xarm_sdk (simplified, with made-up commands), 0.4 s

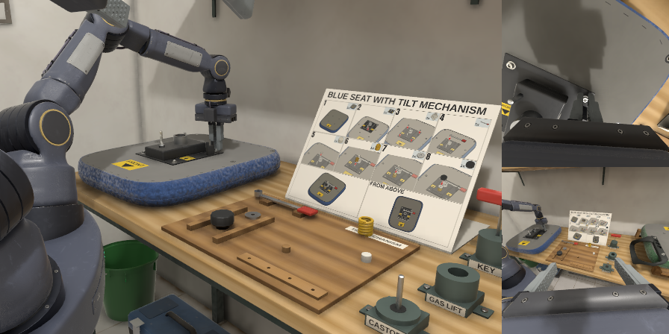R 283 -345 416, 62 67 -41, 75 -66 5, 110. L 474 540 90, 0 0 -100, 80 -60 0, 8. Base. Camera 248 -724 391, 24 93 -28, 97 -25 0
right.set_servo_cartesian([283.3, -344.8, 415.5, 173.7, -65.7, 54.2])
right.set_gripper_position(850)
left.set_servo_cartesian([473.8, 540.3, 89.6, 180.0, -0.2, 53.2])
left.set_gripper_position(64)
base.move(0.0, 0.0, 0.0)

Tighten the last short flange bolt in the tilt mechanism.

right.set_servo_cartesian([283.4, -344.8, 415.4, 173.6, -65.7, 54.3])
left.set_servo_cartesian([475.2, 537.7, 89.6, 180.1, 0.1, 8.1])
left.set_gripper_position(180)
